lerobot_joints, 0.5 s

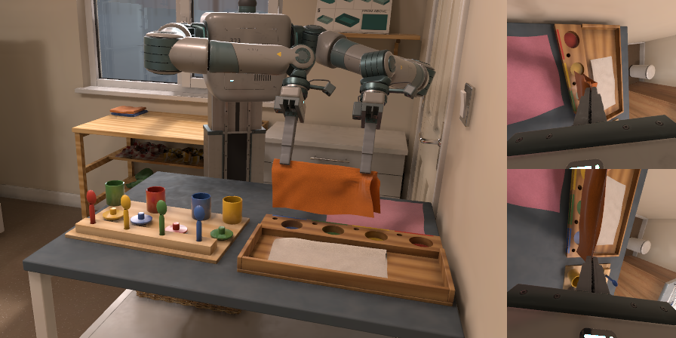R joints 89 15 -92 97 61 -98 19, 691 -51 176, 43 -24 -87, 76 -42 49, 2. L joints 77 30 -72 87 66 -74 116, 786 113 175, 43 -25 -87, 76 -42 50, 2. Torso joints 767. Base. Camera 1738 -414 505, -92 25 -30, 25 97 3
{"right_j1.pos": 89.3, "right_j2.pos": 15.0, "right_j3.pos": -91.8, "right_j4.pos": 96.6, "right_j5.pos": 61.0, "right_j6.pos": -98.2, "right_j7.pos": 19.1, "right_grip.pos": 2, "left_j1.pos": 77.0, "left_j2.pos": 30.0, "left_j3.pos": -71.5, "left_j4.pos": 87.2, "left_j5.pos": 65.5, "left_j6.pos": -73.8, "left_j7.pos": 115.6, "left_grip.pos": 2, "t1.pos": 766.8, "forward.pos": 0.0, "left.pos": 0.0, "turn_left.pos": 0.0}

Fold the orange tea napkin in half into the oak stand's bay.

{"right_j1.pos": 89.2, "right_j2.pos": 11.4, "right_j3.pos": -99.4, "right_j4.pos": 83.3, "right_j5.pos": 45.7, "right_j6.pos": -91.0, "right_j7.pos": 14.7, "right_grip.pos": 3, "left_j1.pos": 73.2, "left_j2.pos": 24.0, "left_j3.pos": -68.6, "left_j4.pos": 71.5, "left_j5.pos": 58.4, "left_j6.pos": -54.3, "left_j7.pos": 107.3, "left_grip.pos": 4, "t1.pos": 768.1, "forward.pos": 0.1, "left.pos": 0.1, "turn_left.pos": 0.0}
